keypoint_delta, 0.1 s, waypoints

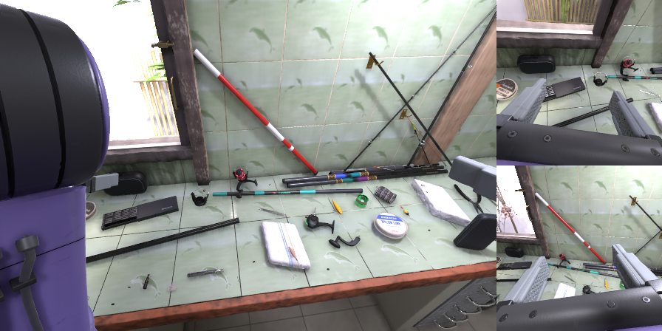R 300 154 218, -31 17 94, 93 -15 33, 94. L -363 338 392, 12 55 83, 99 0 -14, 94. Base. Head 26 38. Camera 675, 0 61 79, 100 0 0

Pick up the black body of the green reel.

R502500499500501500500501500 L502500500500499501500499501 B500500420
